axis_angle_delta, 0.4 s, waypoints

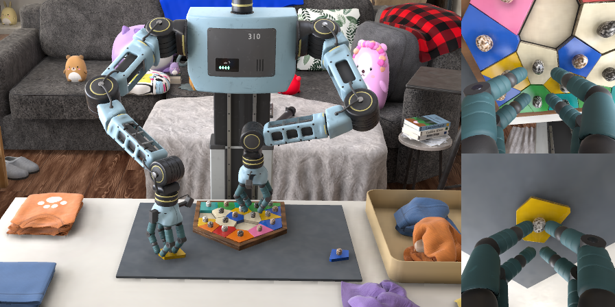R 491 -191 834, 5 -5 -100, 66 75 0, 11, tips 19 -13 131, 19 15 131, -19 10 130, -19 -11 130. L 270 41 853, -6 3 -100, -16 -99 -2, 27, tips 19 22 131, 19 -20 131, -19 -17 130, -19 17 130. Base. Camera 2037 26 1755, -92 -3 -39, -3 100 0

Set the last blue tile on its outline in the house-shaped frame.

right position: -1.0 1.0 4.0; rotation: 0.09 -0.99 -0.08 0.1; gripper: 0.0; thumb: 0.0 0.8 -0.3; index: 0.0 -1.2 -0.4; middle: 0.0 -0.8 -0.3; ring: 0.0 0.8 -0.3
left position: 2.9 3.1 2.0; rotation: 0.72 0.60 -0.34 0.1; gripper: 2.5; thumb: 0.0 -0.2 0.0; index: 0.0 0.0 0.0; middle: 0.0 -0.2 0.0; ring: 0.0 0.2 0.1
base: 0.1 -0.1 0.0
